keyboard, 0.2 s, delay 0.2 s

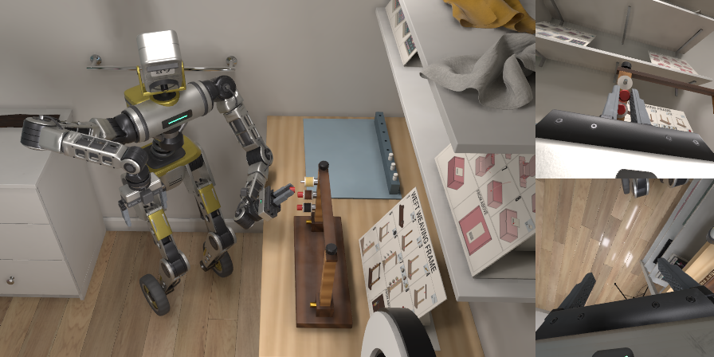R -365 1165 1098, 0 100 0, 79 0 61, 110. L 71 1233 1264, 73 -68 -2, -3 0 -100, 19. Base. Camera 1437, 0 68 73, 100 0 0

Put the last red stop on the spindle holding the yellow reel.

L> x19
